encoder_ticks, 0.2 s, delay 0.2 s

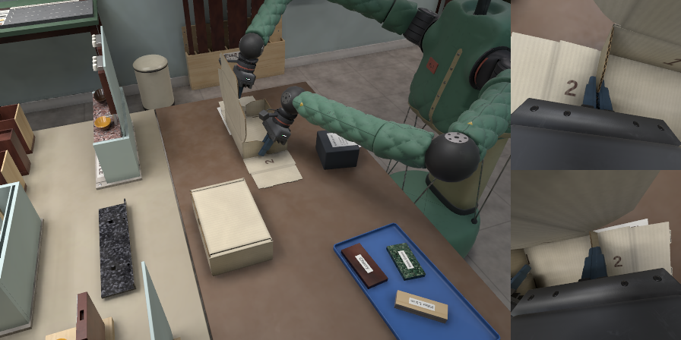R joints 115 37 -119 97 93 -56 57, 899 -150 82, 37 13 -92, 6 -99 -12, 0. L joints 95 37 -98 104 61 -73 76, 870 94 21, 54 1 -84, 3 -100 0, 2. Torso joints 451. Base. Camera 1163 1108 845, -19 -73 -65, -96 28 -2
3353,2469,700,3147,3110,1408,2692,0,3129,2465,929,3236,2738,1214,2908,2,451,0,0,2048

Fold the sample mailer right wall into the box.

3398,2553,699,3190,3146,1368,2634,0,3126,2465,926,3237,2726,1216,2916,0,450,0,0,2047
